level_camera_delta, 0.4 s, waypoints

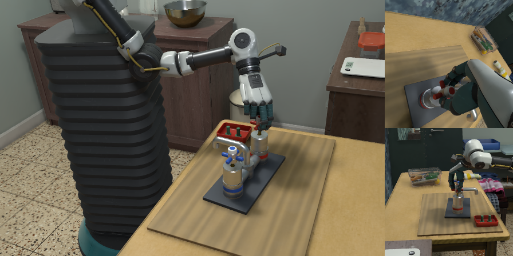R 153 535 936, -1 100 0, 20 1 -98, 25, tips 16 26 124, 23 67 125, 6 66 126, -10 43 55, -22 42 51. Base. Camera 682, -3 50 87, 100 7 0

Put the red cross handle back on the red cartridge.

R499508500500500500485t501511497i499494499m500495498r500500500l500500500 B500500500
